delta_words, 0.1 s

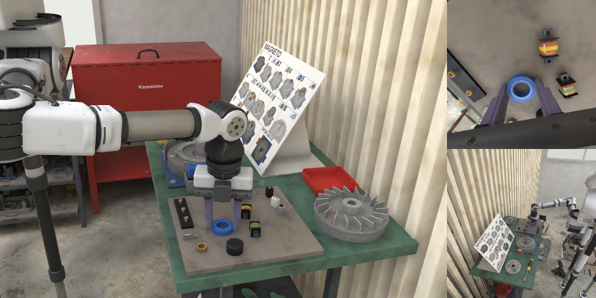R 9 503 711, 0 100 0, 100 0 -7, 43. Base. Camera 519, 1 43 90, 100 -2 0

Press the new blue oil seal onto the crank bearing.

R up 4 tipaway 0 close 10 B500500500
